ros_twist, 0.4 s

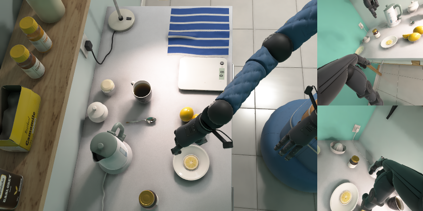R 722 -271 254, 0 0 -100, 91 -42 0, 38, tips 17 9 115, 27 84 117, 6 44 75, -13 40 67. L 426 -67 189, 0 0 -100, -100 0 0, 96, tips 17 13 122, 29 -106 123, 6 -107 125, -18 -107 121. Camera 893 -36 1287, -17 -37 -91, -77 63 -12

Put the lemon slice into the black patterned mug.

right_twist: {linear: {x: 0.000, y: 0.000, z: -0.086}, angular: {x: 0.00, y: 0.00, z: 0.00}}
right_gripper: {position: 0.039}
right_thumb: {thumb_x: 0.000, thumb_y: 0.000, thumb_z: 0.000}
right_index: {index_x: 0.000, index_y: 0.000, index_z: 0.000}
right_middle: {middle_x: 0.000, middle_y: 0.000, middle_z: 0.000}
right_ring: {ring_x: 0.000, ring_y: 0.000, ring_z: 0.000}
left_twist: {linear: {x: 0.000, y: 0.000, z: -0.086}, angular: {x: 0.00, y: 0.00, z: 0.00}}
left_gripper: {position: 0.096}
left_thumb: {thumb_x: 0.000, thumb_y: 0.000, thumb_z: 0.000}
left_index: {index_x: 0.000, index_y: 0.000, index_z: 0.000}
left_middle: {middle_x: 0.000, middle_y: 0.000, middle_z: 0.000}
left_ring: {ring_x: 0.000, ring_y: 0.000, ring_z: 0.000}
